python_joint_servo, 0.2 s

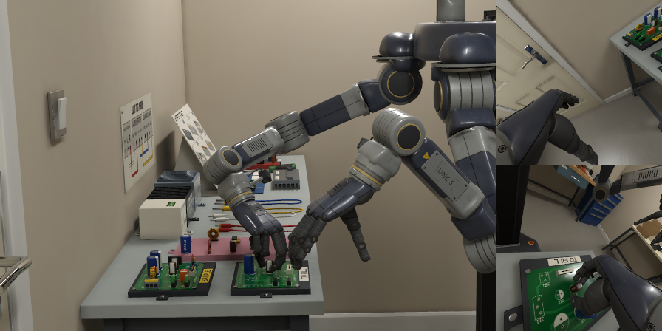R joints 12 67 -86 60 106 -77 -85, 449 33 834, -3 1 -100, -58 81 2, 25, tips 14 27 124, 24 67 125, 6 67 125, -10 40 62, -22 39 58. L joints 83 37 -43 110 47 -98 -15, 401 431 955, 0 0 -100, -100 0 0, 96, tips 15 12 123, 21 -106 124, 4 -106 125, -13 -107 122, -28 -104 102. Torso joints 573. Base. Camera 692 1740 1339, -12 -98 -17, -99 13 -3
right.servo_j([0.213, 1.165, -1.494, 1.039, 1.856, -1.338, -1.475])
right.gripper.move(0.025)
right.move_thumb(0.014, 0.027, 0.124)
right.move_index(0.024, 0.067, 0.125)
right.move_middle(0.006, 0.067, 0.125)
right.move_ring(-0.010, 0.040, 0.062)
right.move_little(-0.022, 0.039, 0.058)
left.servo_j([1.443, 0.652, -0.748, 1.912, 0.822, -1.709, -0.267])
left.gripper.move(0.096)
left.move_thumb(0.015, 0.012, 0.123)
left.move_index(0.021, -0.106, 0.124)
left.move_middle(0.004, -0.106, 0.125)
left.move_ring(-0.013, -0.107, 0.122)
left.move_little(-0.028, -0.104, 0.102)
torso.move(0.573)
base.move(0.000, 0.000, 0.000)

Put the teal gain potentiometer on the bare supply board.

right.servo_j([0.218, 1.177, -1.485, 1.057, 1.858, -1.349, -1.458])
right.move_ring(-0.010, 0.040, 0.064)
right.move_little(-0.021, 0.039, 0.060)
